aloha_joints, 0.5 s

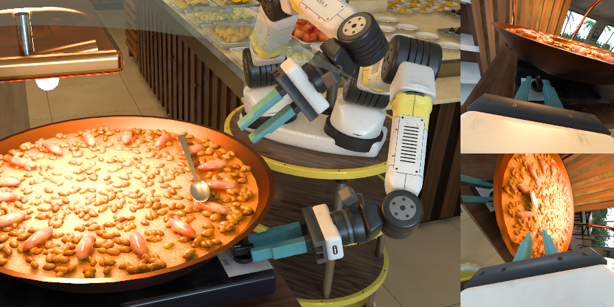R joints -33 47 13 59 -65 93 13, 705 66 260, 44 -62 -65, 37 -53 76, 25. L joints 19 55 1 72 79 66 53, 824 139 92, 49 -84 -24, -86 -50 0, 30. Camera 1616 442 699, -81 -37 -45, -43 90 3
[0.333, 0.960, 0.025, 1.256, 1.374, 1.151, 0.923, 0.27, -0.581, 0.816, 0.231, 1.022, -1.138, 1.626, 0.232, 0.23]

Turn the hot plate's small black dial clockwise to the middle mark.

[0.334, 1.024, 0.011, 1.112, 1.309, 1.234, 0.995, 0.27, -0.626, 0.817, 0.233, 0.989, -1.128, 1.680, 0.229, 0.23]
